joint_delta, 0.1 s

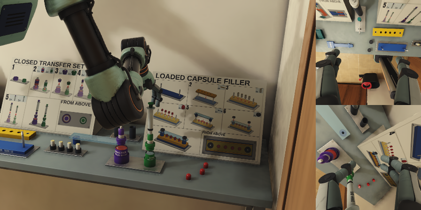R joints -8 26 119 17 -87 44, 454 -356 180, 37 -9 -93, 77 -53 36, 57, tips 0 -38 145, 12 36 146, -12 36 146. L joints -35 138 121 -67 36 -55, 414 352 318, 0 1 -100, 0 -100 -1, 126, tips 0 75 145, 12 -74 147, -12 -74 147. Torso joints 932. Base. Camera -664 -649 604, 92 21 -34, 23 -97 2

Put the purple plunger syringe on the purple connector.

R500489504489495496501t500500500i500500500m500500500 L502487498493506497500 B491544502
